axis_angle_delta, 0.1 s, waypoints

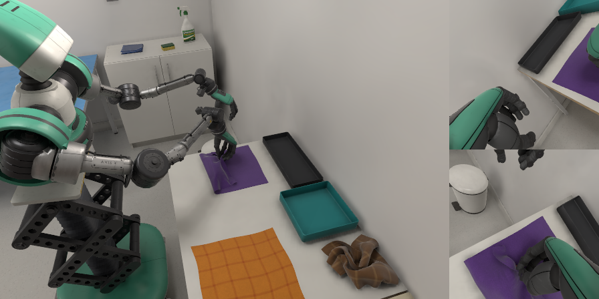R 558 55 38, -34 -16 -93, 84 40 -37, 0, tips 15 48 120, 22 55 125, 4 54 124, -13 52 122, -28 54 109. L 638 257 89, -1 0 -100, -94 34 1, 30, tips 15 -25 124, 21 -69 125, 4 -69 125, -12 -69 121, -28 -72 109. Base. Camera 403 -846 802, 15 77 -63, 97 -24 -5

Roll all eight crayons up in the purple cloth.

right position: 0.4 0.1 -0.2; thumb: 0.3 1.6 -0.8; index: -0.2 -1.3 -0.5; middle: 0.1 -0.6 -0.2; ring: 0.0 0.0 0.0; little: 0.0 -0.1 0.0
left position: 0.0 0.0 0.0; thumb: 0.0 0.0 0.0; index: 0.0 0.1 0.0; middle: 0.0 0.0 0.0; ring: 0.0 0.0 0.0; little: 0.0 0.0 0.0
